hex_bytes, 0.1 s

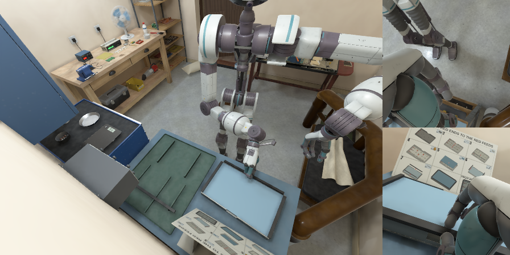R 247 954 447, -2 88 -48, -60 -39 -70, 2, tips 25 42 133, 27 72 135, 9 56 79. L 535 783 455, 7 89 -46, 26 -46 -85, 25, tips 21 -35 153, 30 -81 155, 6 -81 155. Base. Camera 992, -8 74 67, 99 10 0

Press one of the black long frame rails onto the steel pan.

80380B815818808809FFF800800800800800800800800800800800800800800800CA3800800800800800800800800800800800800
